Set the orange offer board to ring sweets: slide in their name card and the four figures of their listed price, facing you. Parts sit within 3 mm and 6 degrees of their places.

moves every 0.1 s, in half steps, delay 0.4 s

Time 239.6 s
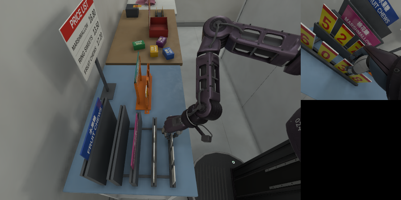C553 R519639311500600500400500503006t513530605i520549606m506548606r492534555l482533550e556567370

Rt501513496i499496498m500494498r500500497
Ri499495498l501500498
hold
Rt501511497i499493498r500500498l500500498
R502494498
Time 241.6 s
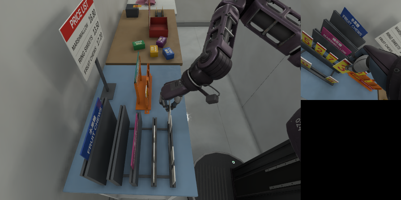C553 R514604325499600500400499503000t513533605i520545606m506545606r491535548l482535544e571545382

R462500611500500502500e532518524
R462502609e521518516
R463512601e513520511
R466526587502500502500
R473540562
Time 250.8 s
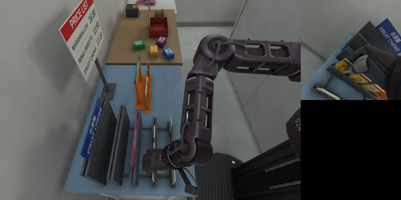C553 R500630277500600500400500504000t513533605i519546605m506546605r491534552l482533547e544564338

R504414560e530434556
R503446596500500500500e535464588
R501474616e540484603
R501492622500500502500e544498603
R501500624e550506601
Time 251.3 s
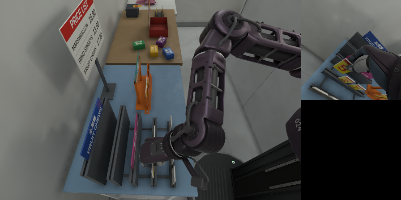C553 R500608279500600500400500504000t513533605i520546605m505545606r492534550l482534545e546548341

R503498622e555508596
R503498622e559518592
R503500622
R501502622502500502500
R501500622
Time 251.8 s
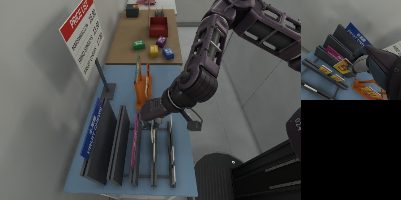C553 R500601306499600500400499504000t513533605i520546605m505545606r492534549l482535544e556544364

R503498620
R503498622e566516553
R501498620500500502500e564512545
R501498622
R501500620
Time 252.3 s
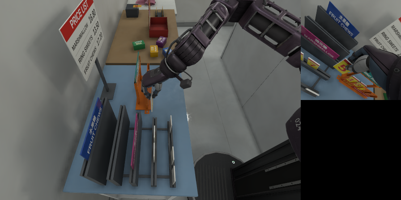C553 R500602336498600500400498504000t513533605i520546605m505545606r492534549l482535544e571549384

R501500620502502502500t500509497r500501499
R499500622
R493508615
R482522604500500500500
R478536576e482518495
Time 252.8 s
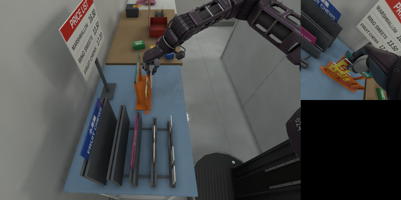C553 R500602366497600500400497504000t513533605i520546605m505545606r492534549l482535544e586553395

R479548544e479520494
R487546515e486516495
R494532500
R498516496
hold
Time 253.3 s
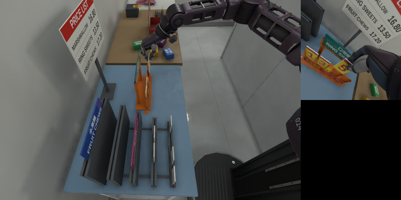C553 R497606393497600499400497504000t513533605i520546605m505545606r492535548l482535544e589558397

hold
hold
R502498498
hold
R502500498502496500500
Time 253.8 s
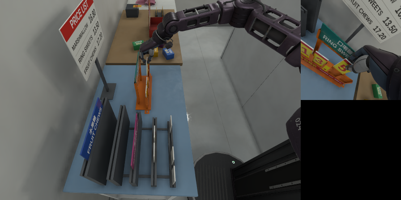C553 R495613395497600500400497504000t513533605i520546605m505545606r492535548l482535544e586560396

R504504496504492502500
R504506496506492502500
R504508496
R502510496
R502510496
R502510498
R502510498
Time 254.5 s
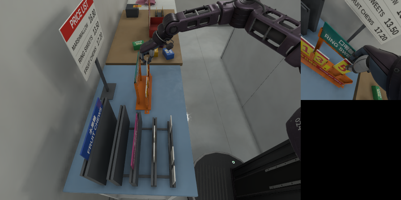C553 R495614395496600502400496500000t513533605i520546605m505545606r492535548l482535544e586561396

R502508498
R502504498
hold
hold
Rt499509497
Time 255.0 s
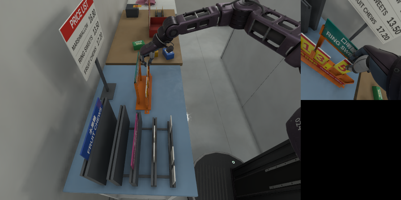C553 R495617395496600503400496500000t513533605i520546605m505545606r492535548l482535544e586562396

R502500498
R502510498500500504500
R502524498499500510500
R504538496499500510500
R504544496501500508500
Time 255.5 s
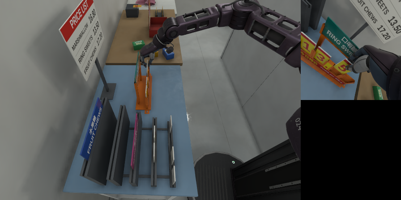C553 R496617395496600503400496500000t512533605i520546605m505545606r492535548l482535544e586562396

R502538496
R502528498500500504500t500507498i499497499m500496498
R502516498500500506500t500502499i500499499m500499499
R504508500501500510500t500499500i500501500m500501500
R504502500501500514500t500497500i500503500m500503500
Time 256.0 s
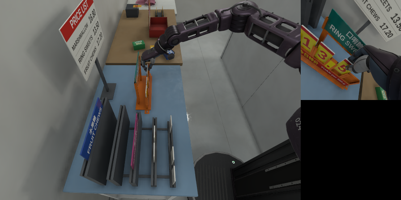C553 R496625395490599503400490500000t512533605i520546605m505545606r492535548l482535544e587566397

R506500498501500516500t500495500i500505500m500505500
R504498496501500512500t500493499i500507500m500506499r500499503l500499501e515498507
Rt500496499i500503500l500498504
Rm500502500
Rr500500502l500500503
